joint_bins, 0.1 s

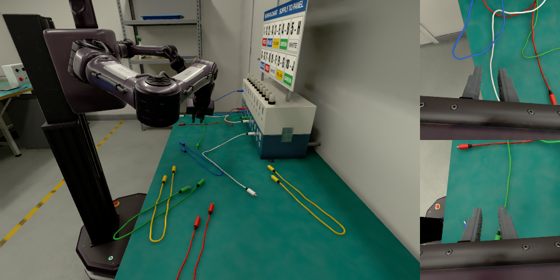R joints 65 61 -69 119 -65 9 70, 414 -94 112, 1 59 -81, 97 -20 -14, 24. L joints 90 78 -93 116 -52 -1 89, 520 254 139, 45 -35 -82, -62 -79 0, 24. Torso joints 637. Base. Camera 189 -916 449, 29 84 -46, 94 -34 -2

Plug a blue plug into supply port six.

125 138 125 132 127 135 99 56 128 128 128 128 128 128 128 56 128 128 128 128
